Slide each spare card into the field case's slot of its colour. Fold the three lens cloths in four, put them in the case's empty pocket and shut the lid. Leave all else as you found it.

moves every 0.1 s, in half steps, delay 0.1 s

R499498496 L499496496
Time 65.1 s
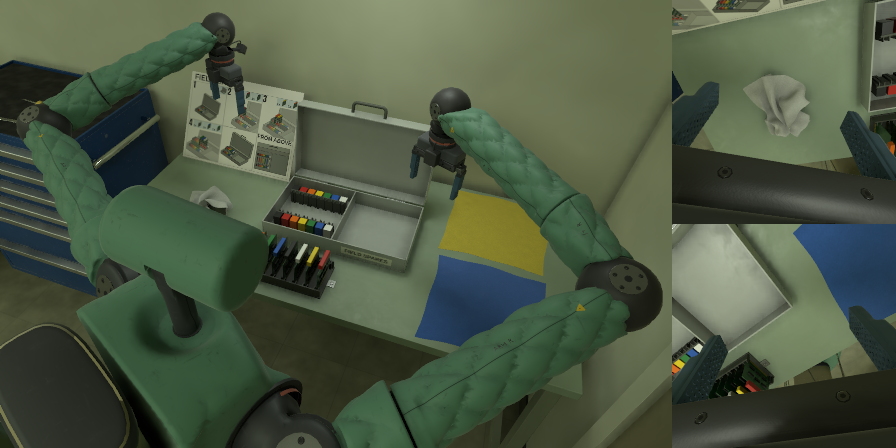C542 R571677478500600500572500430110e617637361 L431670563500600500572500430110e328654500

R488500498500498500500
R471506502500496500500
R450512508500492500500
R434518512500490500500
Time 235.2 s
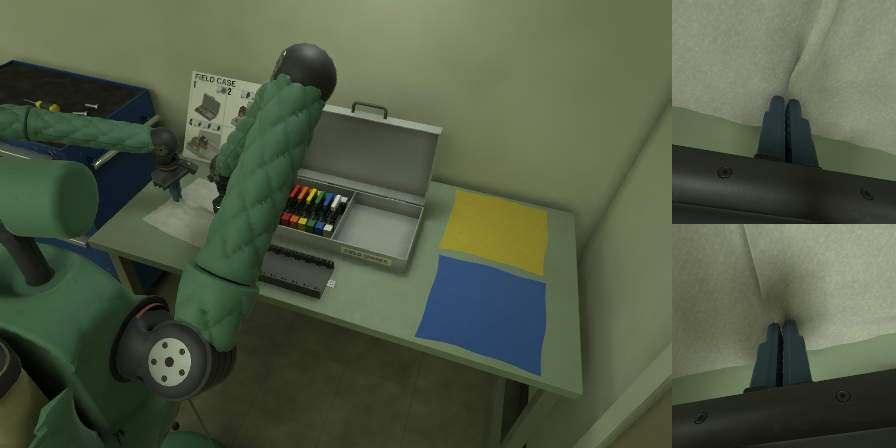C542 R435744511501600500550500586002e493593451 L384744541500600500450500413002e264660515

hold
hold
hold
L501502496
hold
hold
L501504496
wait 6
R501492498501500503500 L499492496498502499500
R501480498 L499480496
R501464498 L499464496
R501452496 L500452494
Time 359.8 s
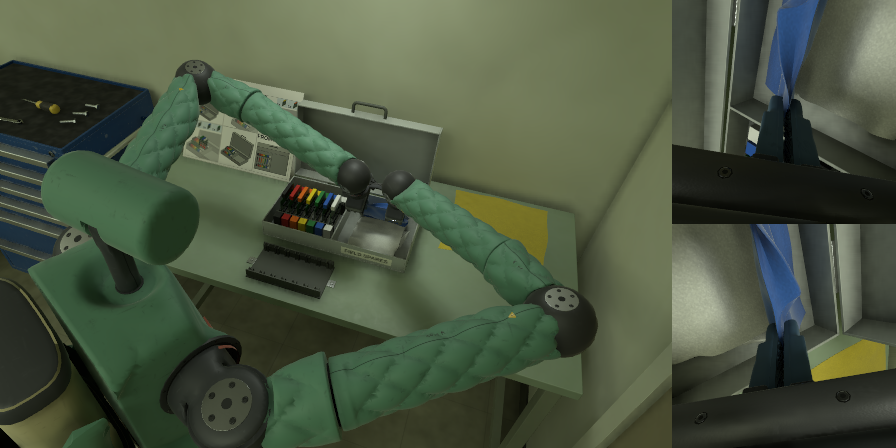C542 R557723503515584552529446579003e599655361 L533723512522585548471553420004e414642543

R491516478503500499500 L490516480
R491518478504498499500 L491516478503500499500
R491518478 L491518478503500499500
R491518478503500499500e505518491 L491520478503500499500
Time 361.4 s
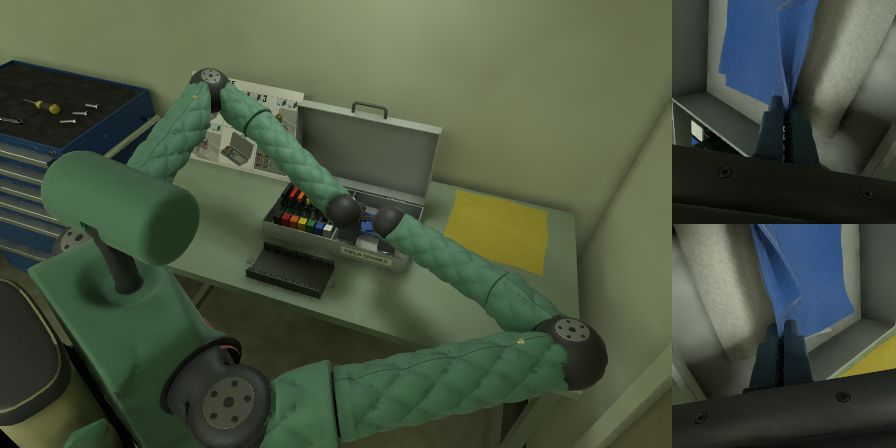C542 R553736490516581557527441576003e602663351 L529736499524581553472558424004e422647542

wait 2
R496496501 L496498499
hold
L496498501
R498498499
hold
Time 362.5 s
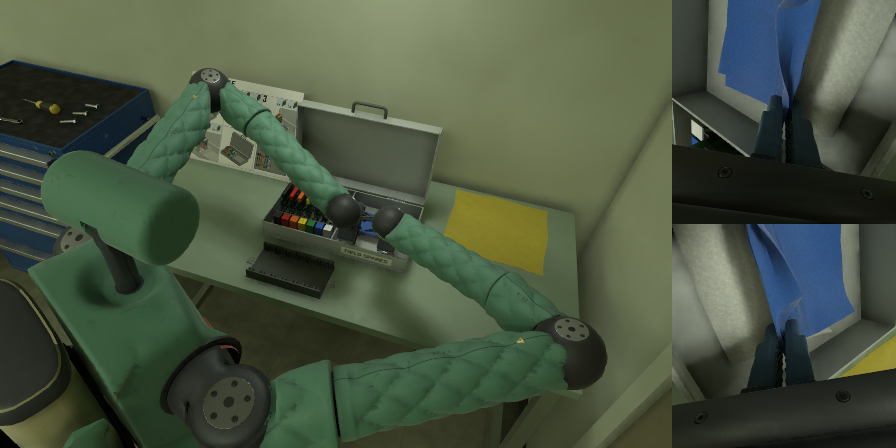C542 R553736491516581556528441576015e602663351 L528736499524581553472558424016e422647542

hold
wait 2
R496496492503500499500 L496494492503500499500
R493492485504500499500 L495492483503500497500
R490488475 L491488473505500498500
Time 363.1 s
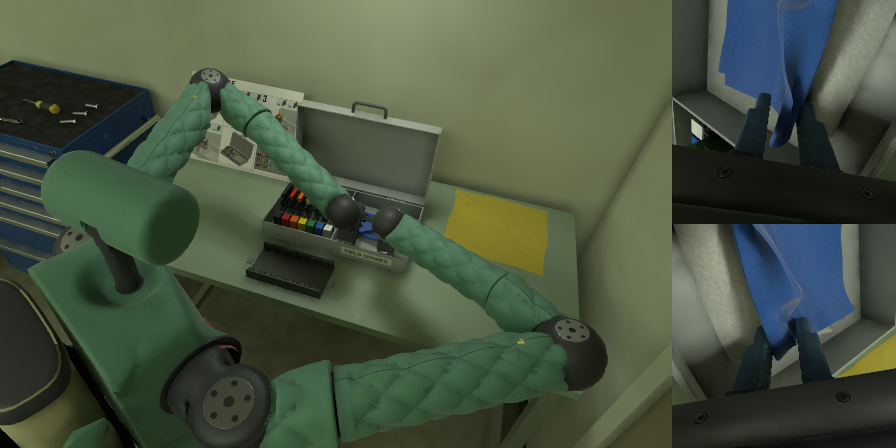C542 R552736490516580557527441576022e602663351 L528736499524581554473559424025e422647542

R488482468503500499500 L488484468
R489474466500500500500 L486474467500500500500
R488466468496500501500 L486466467495500502500
R487460472490500503500e497472490 L487458472490500503500e495484496
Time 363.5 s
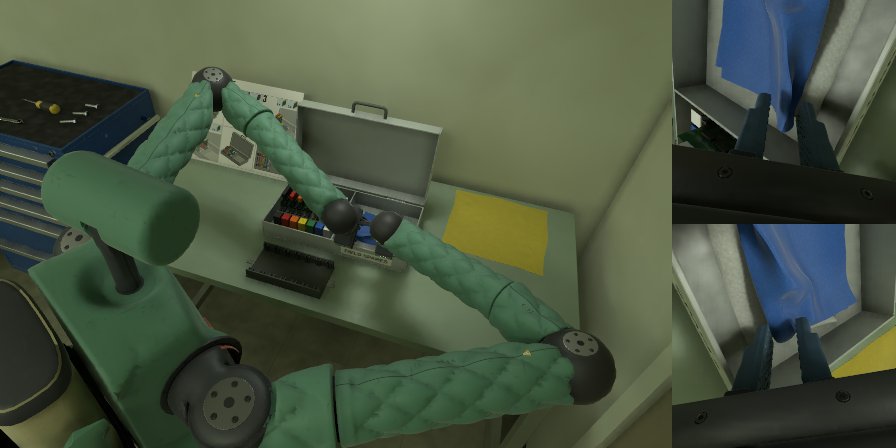C542 R550732484516580558527440575022e602663345 L526732492525580555473560425025e424646541

R485458476488500504500e495466496 L490458475488500504500e492484499
R489456477487500506500e495466496 L489456477488500504500e489486500
R493454478485500505500 L491456478485500505500e489490500
R497456478483500505500 L494456481483500505500
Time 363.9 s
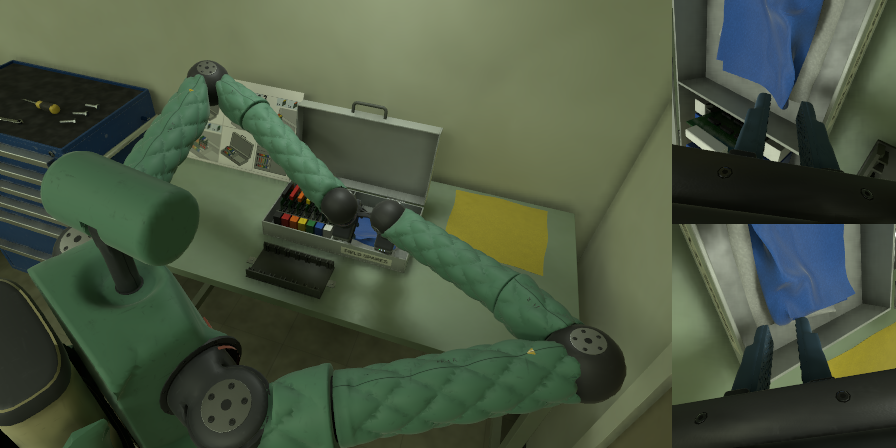C542 R549724479513585551529447580022e602656343 L524724487522585548471553420025e422641541

R500454481481500506500 L497452484481500506500
R505452485478500507500 L498454487478500507500
R509454486476500508500 L500456489478500509500
R510456489478500507500 L499458491478500507500
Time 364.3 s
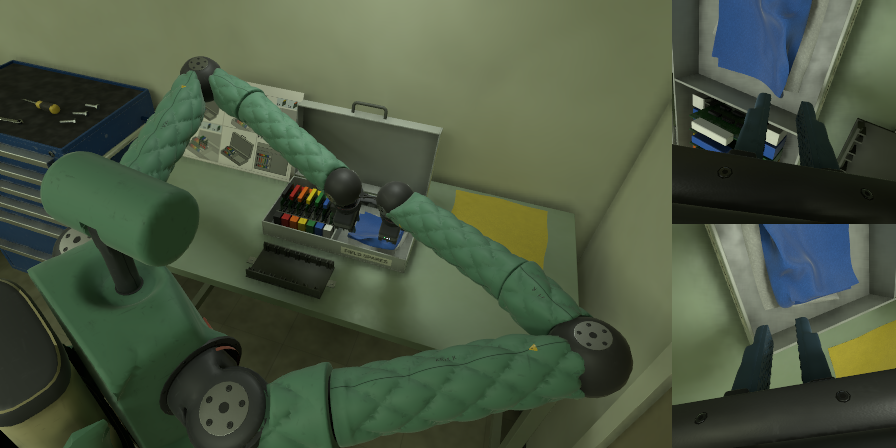C542 R550715475509591539531460586022e600649342 L524715484518592536469540414025e418639541

R508462488480500508500e493478514 L501462492481500506500
R506470489483500505500 L498470493483500505500
R505472493488500504500 L500474494488500504500
R501484496492500504500 L499484497492500504500
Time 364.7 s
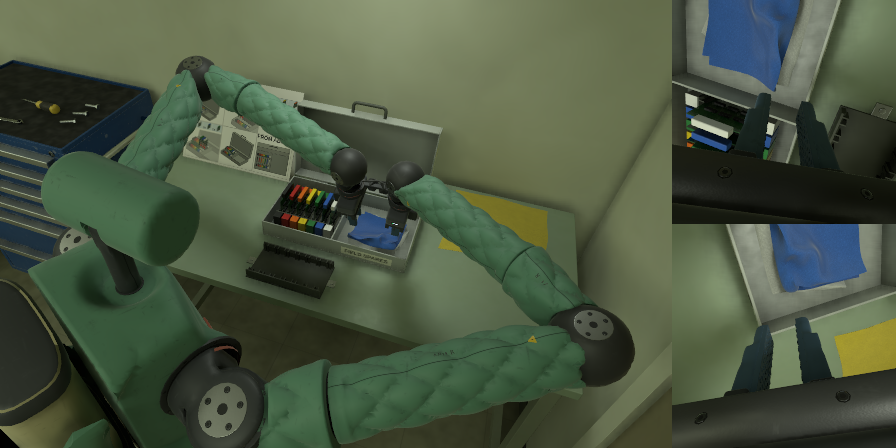C542 R552708473505596527533473590022e599643343 L524708483514596524467527409025e415639542

L499492497
hold
hold
R497502503501500498478 L499500504500500500475
R499506510498500499500 L499506508e501508503
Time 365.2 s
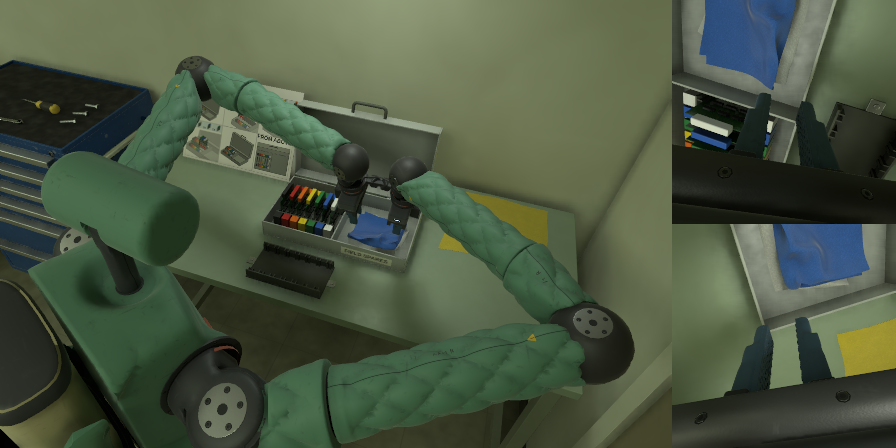C542 R552707473504597525533476591022e599643343 L525707482513597521467524409025e415639542

R500512519 L501512515498500499500e499510504
R502514524497500501500 L502514518e500520506
R501518526497500501500 L501516520496498501500e499526508
R501520528496500501500 L501518520
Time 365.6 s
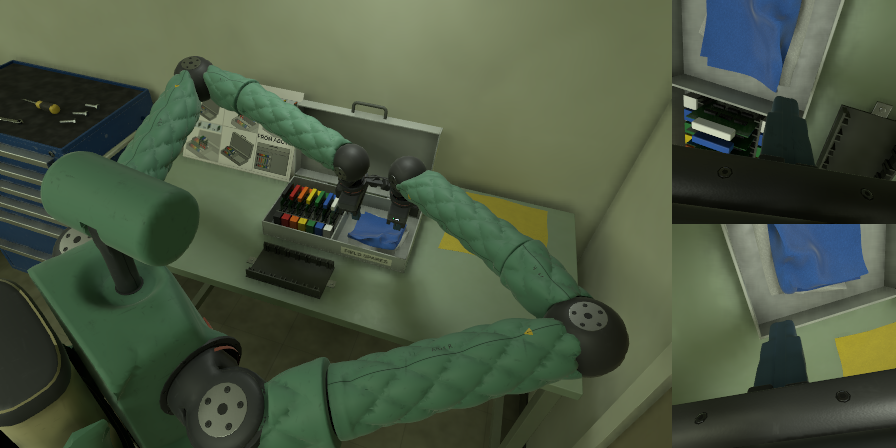C542 R552710476503597523533477591000e599643347 L525709485513597521467524409000e414640542

R500520530 L503518522497500501500
R501518528498500499500 L503518520497500501500
R503518527497500501500 L503518520496500501500
R502518529496500501500 L503518520
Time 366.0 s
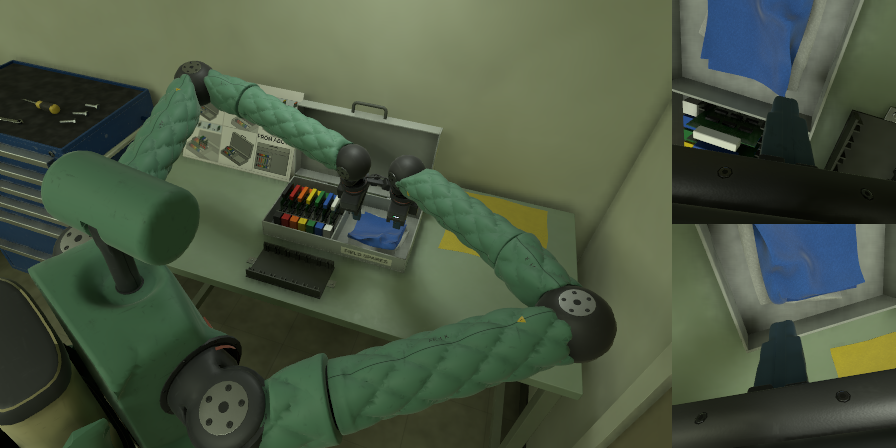C542 R553714482503598521533479592000e598645354 L526714489511598518467521408000e413644544

R502520529496500501500 L503518520497500501500
R501520528 L503518520497500501500
R501520528497500501500 L503518520497500501500
R501518528497500501500 L503520520497500501500
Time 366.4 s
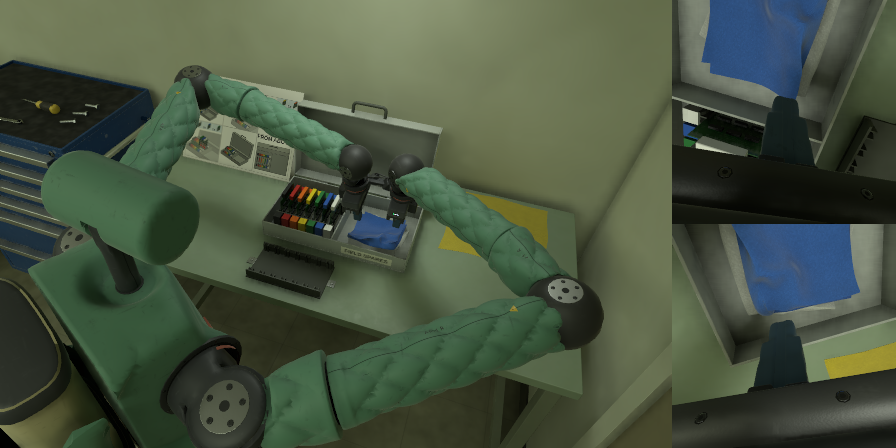C542 R554719488502598518533482593000e597647361 L527718494510598516467518407000e412647545

R503520527496500501500 L503518520496500501500
R502520524 L501518520e499516504
R501524522497500501500 L502520518497500501500e503518503
R500526517 L503522514497500501500e508520503
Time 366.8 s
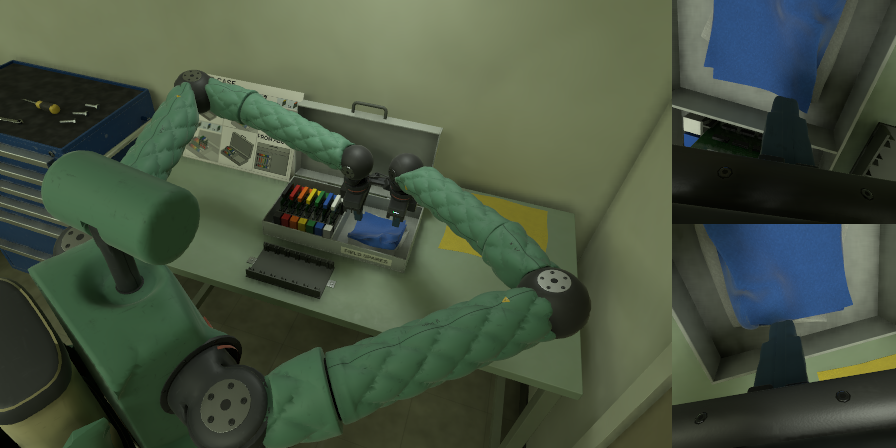C542 R555724494502599516534485593000e596650367 L528723498510599513467516407000e410650546

R500532511 L502526511e507526505
R501534504 L502526507
R499534497 L499526502
R496534492 L499526497
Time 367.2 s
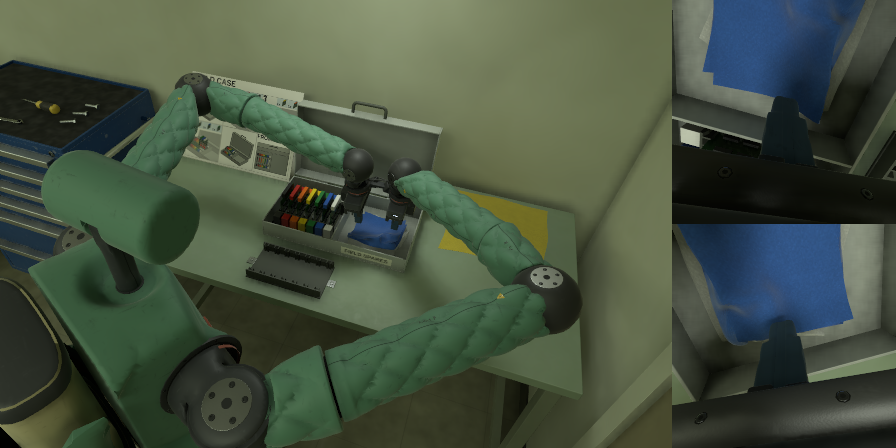C542 R555730497501599515534486593000e596653371 L529728501509599512467514407000e410653547

R493530485e500516506 L496528492
R491526478e502514501 L497528490
R491516471 L496526488
R489514466 L495524485
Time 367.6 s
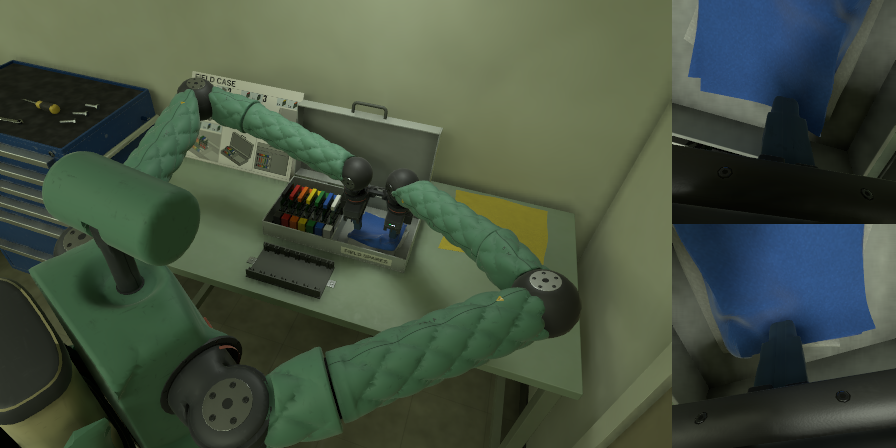C542 R554737494501599515533485593000e596655370 L529735501509599512467514407000e411657547

R490508469 L493522483
R489504471 L493516483
R491500478 L495510485
R493500483 L495506490
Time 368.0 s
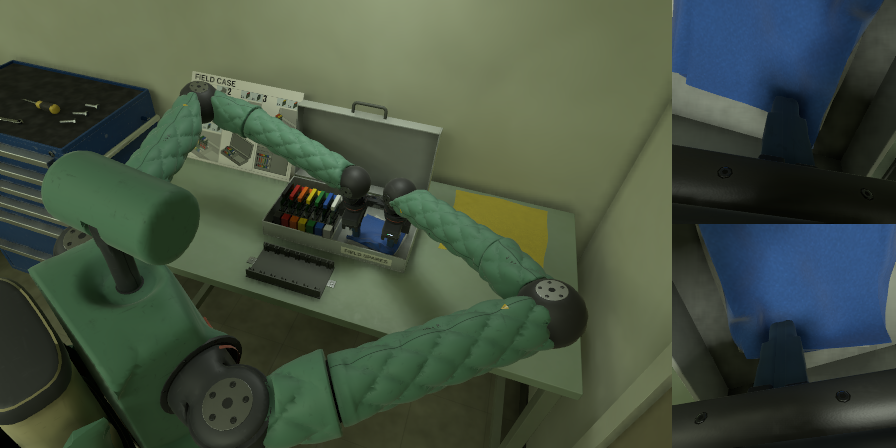C542 R552740488501599515534485593000e598656366 L528739498509599512467515407000e412659547

L496502494
hold
L499498497
hold
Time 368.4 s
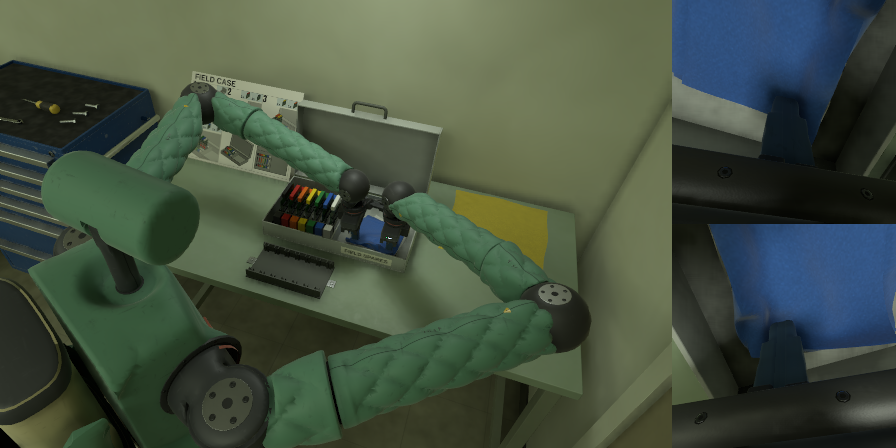C542 R551740486501599515534485593000e598656364 L527741496509599512467514407000e412660547

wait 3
R499498497 L498498499
R499500497 L498500499
L498502499
R498498499
hold
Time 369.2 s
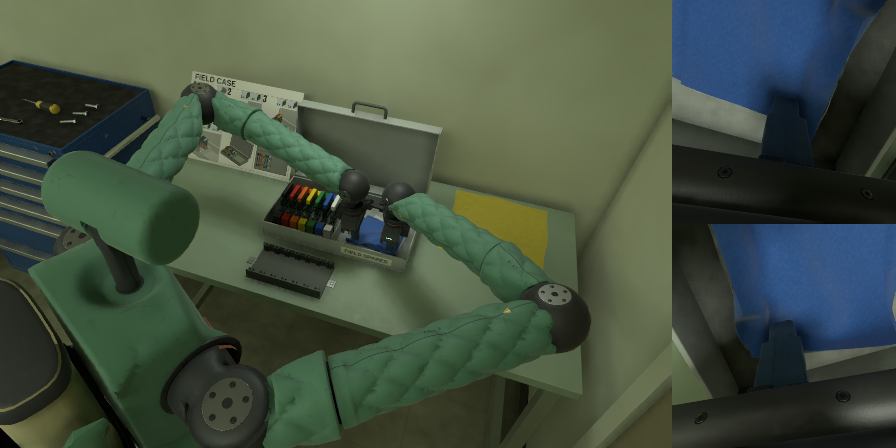C542 R551740486501599515534485593000e598657364 L527741497509599512467514407000e413660547

L501498498
hold
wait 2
R499490497500504500500 L497486497500506500500
R499480497500508500500 L497472497500510500500
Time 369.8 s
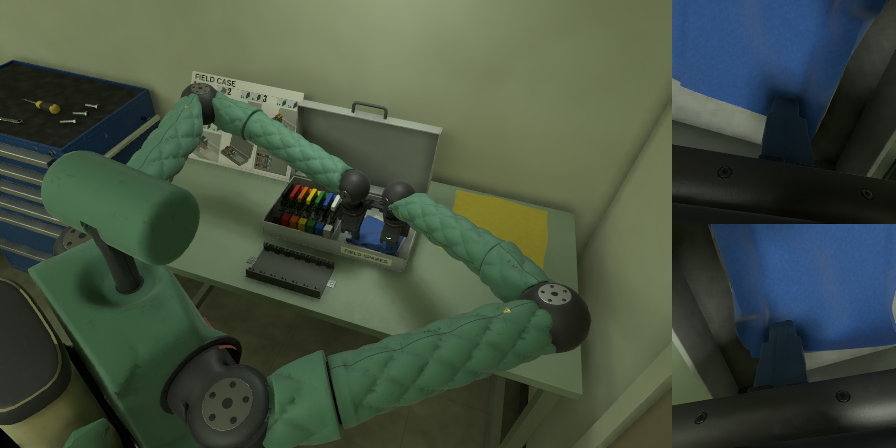C542 R551740486501599515534485593000e598657364 L527741497509599512467514407000e413660547

R499466497 L496460494
R499456496498500499500 L495456492500500500500
R499450496497496501500 L495450490499496502500
R500448494499494502500 L497448490497494501500e506480496
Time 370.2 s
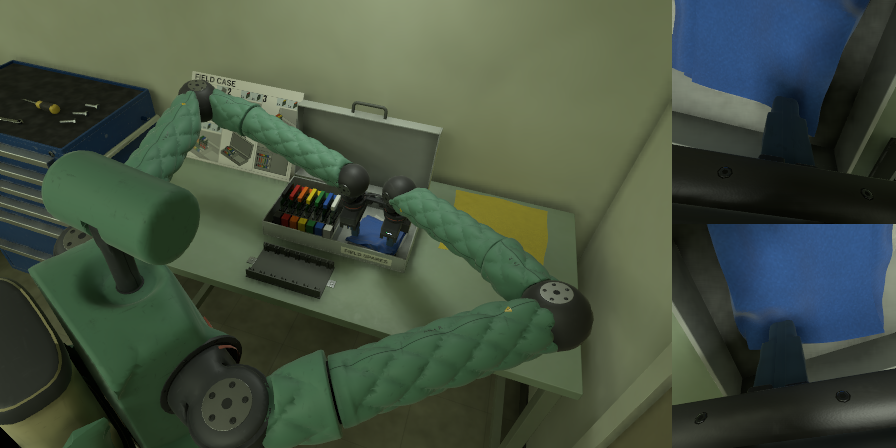C542 R552735486502599515536486592000e598654363 L527735496510599512463514408000e411658547

R505446493 L499446491e504476495
R505446491498498499500 L499446491
R506448489496500501500 L500448489497498501500
R508446488 L501446490
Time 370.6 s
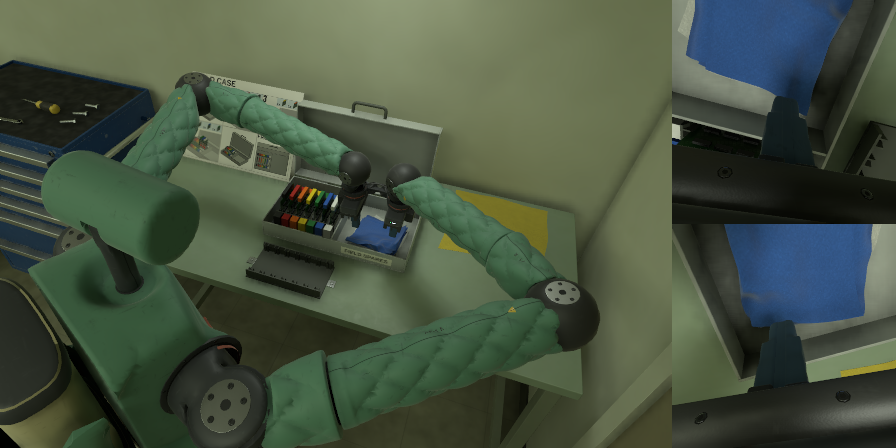C542 R552725485500599514534487593000e598650361 L526725494509599511466513407000e411652546

R508452488497500501500e498484495 L503452492497500501500
R507460488 L501460492497500501500
R505466491 L501466492
R503474492497500501500 L500474494
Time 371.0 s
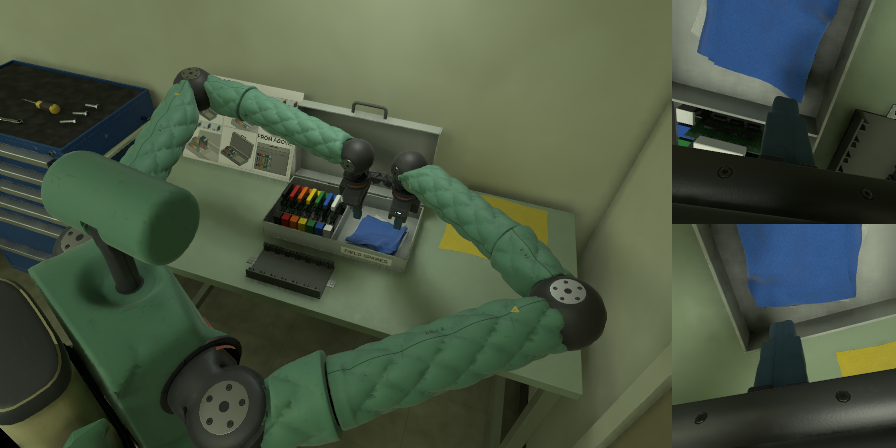C542 R554715483500599512534489593000e597645358 L527715493508599509466511407000e411648545

R501486496
hold
hold
hold
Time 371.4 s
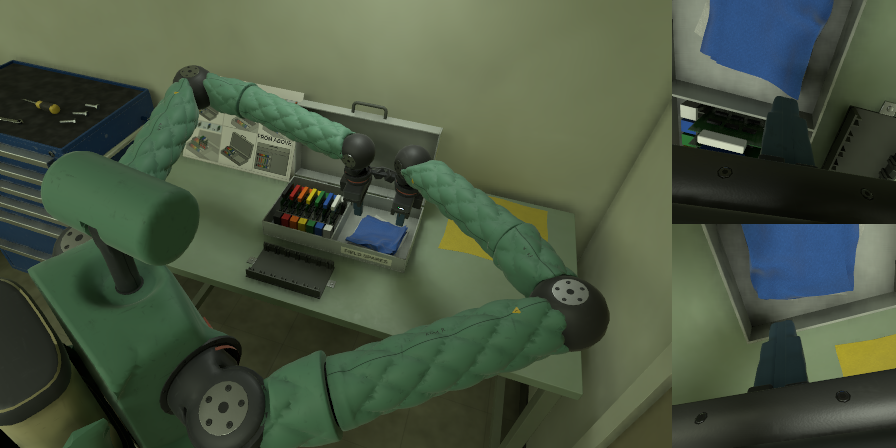C542 R555712482499599511534490594000e597644357 L527712492508599508466511406000e411647545

R512496496501498498540 L510496497499500502540
R531496492503498499540 L525496496497500501540
R551496489500500500540 L541496493497500501540e546502489
R565498485500500500532 L550496490500500500532
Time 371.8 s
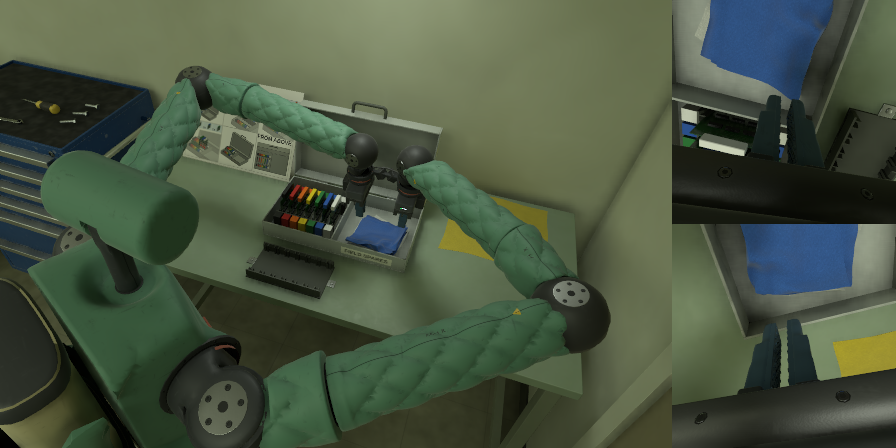C542 R558712482500599511533490594019e597644356 L530712492507599508466510406019e414647544

R574496484498500499500 L555494490500500500500
R578496483 L559496489
R578494485e505512485 L560496492
R578494485498500499500e505512487 L561496490499500502500
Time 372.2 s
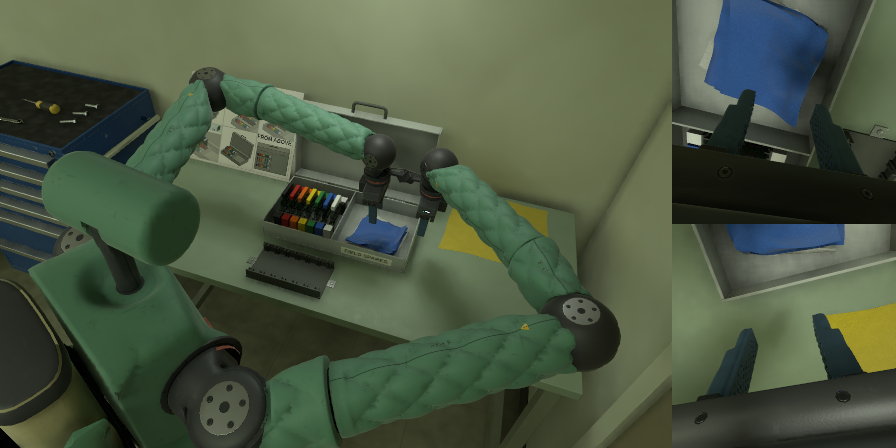C542 R572712479500599510533491594051e599647350 L541712490507600507466509406051e424647541

R580494484e504512489 L561496490
R580496484 L559496489
R578494485498502499500 L558494491498500499500
R578494485 L560494492e563510474
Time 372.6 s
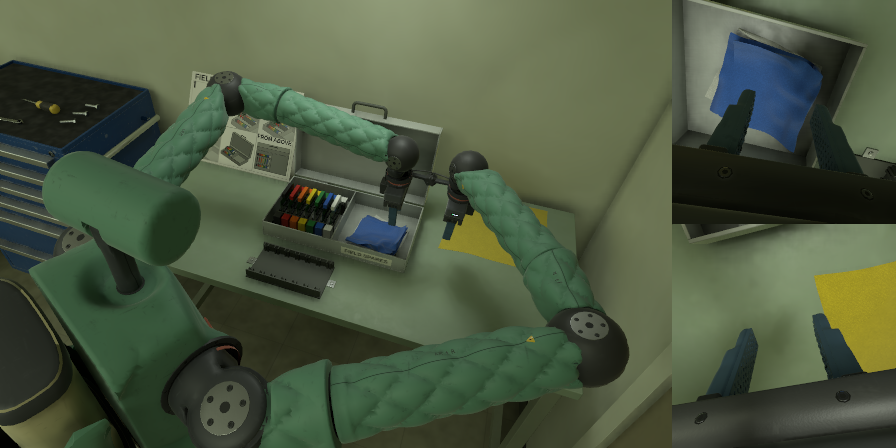C542 R589712476499600509533491594051e600648344 L554712488505600506466508406051e436647537

R577496487499500497500 L560496494
R579496488499500497500 L560498494500500500500
R578498490496500499500 L559500496499500502500
R577500492 L558500498
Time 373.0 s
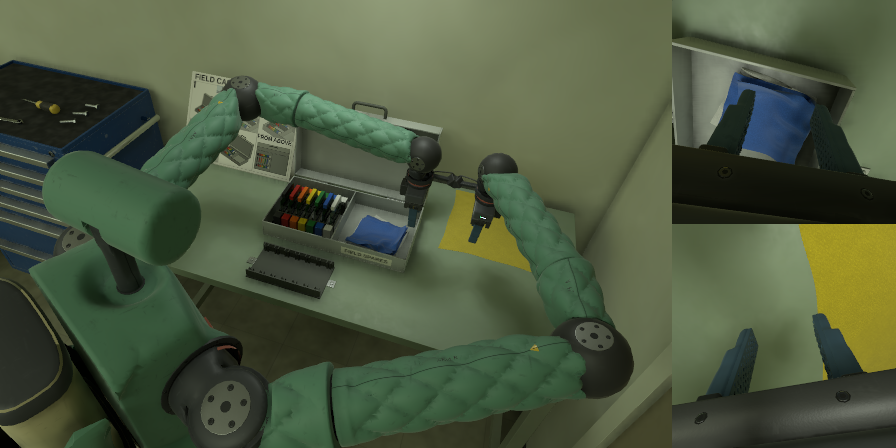C542 R606712473500600508533493594051e601650341 L567712487505600505466507406051e447648532

R577502492 L558500499498500499500
R579502494499500497500 L559502502497500501500e560518464
R577504498497500497500 L557506506
R578508502496500499500e498514548 L556510510
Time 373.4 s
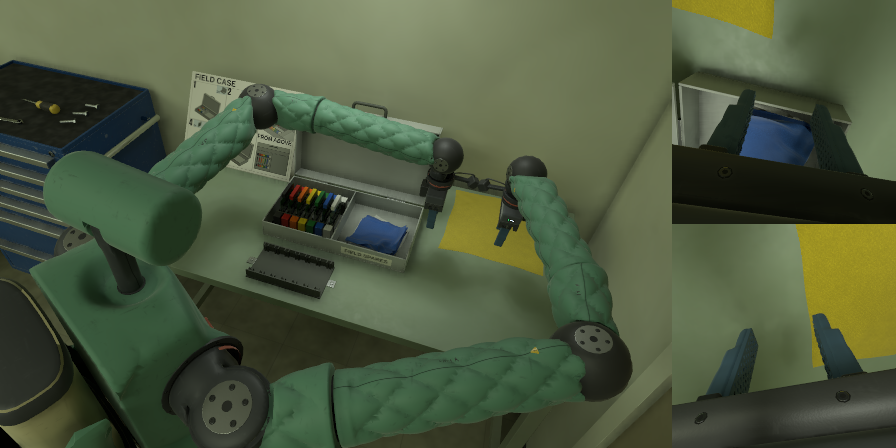C542 R623713471500600506533494594051e601652342 L580712487503600504466505406051e458650526

R576514508 L553516517497500501500
R573520516496500499500 L551520523
R568526522 L547526530497500501500
R562532529496500499500 L543532535497500501500
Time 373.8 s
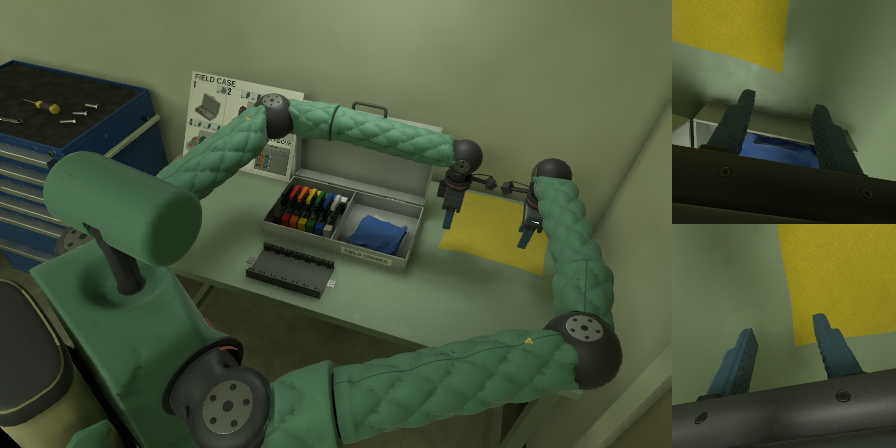C542 R639716472500600504533497594051e601654349 L592716490501600502466503406051e467654519

R558538529496500499500 L538538537497500501500e548544466
R552546527 L533546533e548546466
R541556521499500497500 L525556526498500499500e540554472
R528566516499500497500 L517566519e537558475
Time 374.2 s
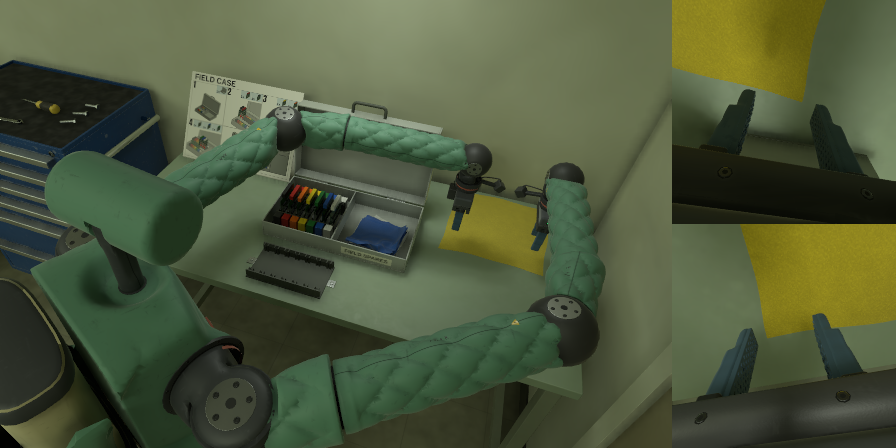C542 R652724478499600501533499594051e599659361 L601724497500600500466500406051e474660515

R514566509 L507566511500500500500
R502560505 L501560504
R498546499 L497546503
R496532499 L496532501
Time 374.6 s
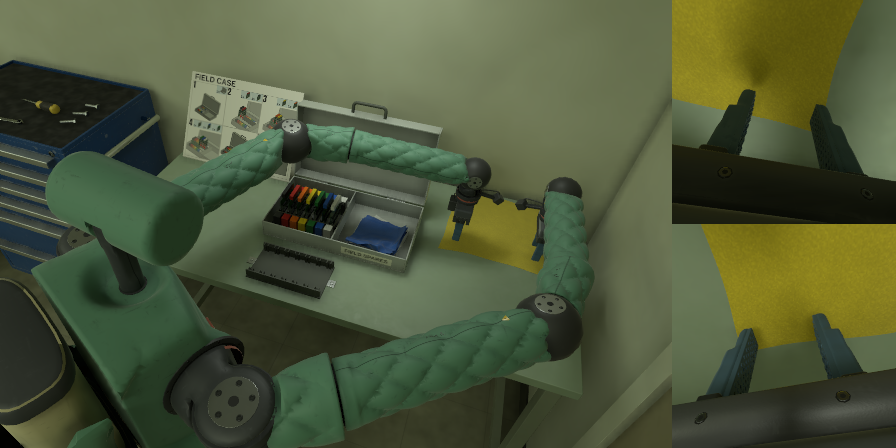C542 R657738480500600500533500594051e599666367 L603738500500600500466499406051e477668513

R496514499 L496516501
R496502501
L497496501
hold
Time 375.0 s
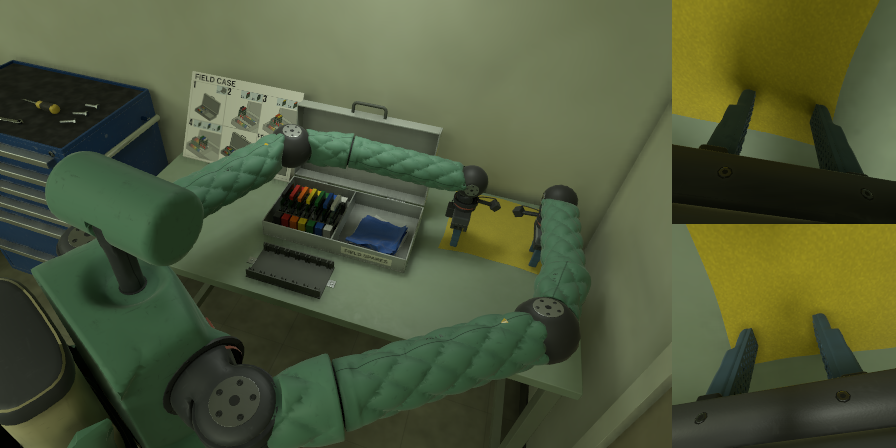C542 R657743481500600501533499594051e599669367 L603743500500600500466500406051e477671514

hold
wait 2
R498498499 L496500499
R498500499
R496502499 L498502499
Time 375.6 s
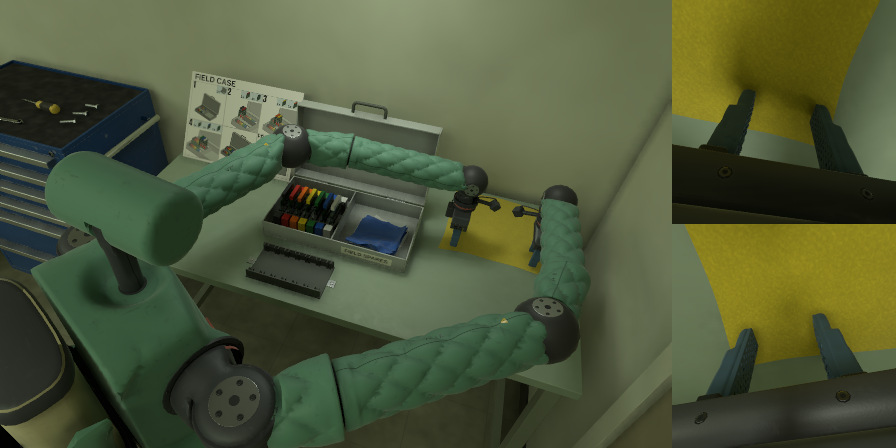C542 R657744481500600501533499594051e599669367 L603744500500600500466500406051e477671514

R496502499 L498502499
hold
R498500499 L496500501
hold
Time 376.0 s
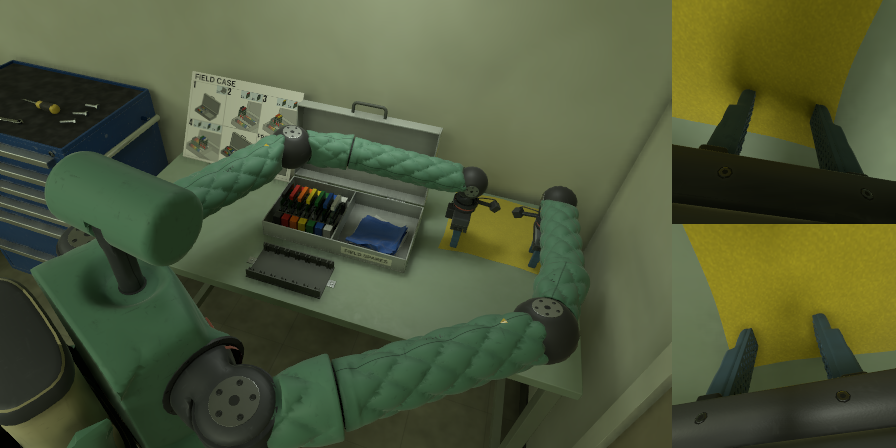C542 R657744481500600501533499594051e599669367 L603744500500600500466500406051e477672513

hold
hold
R496500494 L495500496
R492500487500500500500 L493500489
R491500478 L489500477
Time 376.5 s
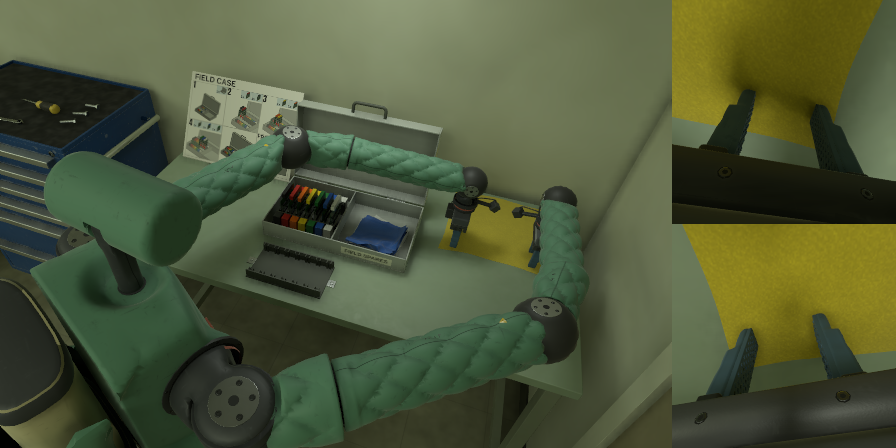C542 R657744480500600500533500594051e599669367 L603744500500600500466500406051e477672513

R487500470 L486500469
R486498463 L484500462
R483498458 L483500460
R483498458 L483500458
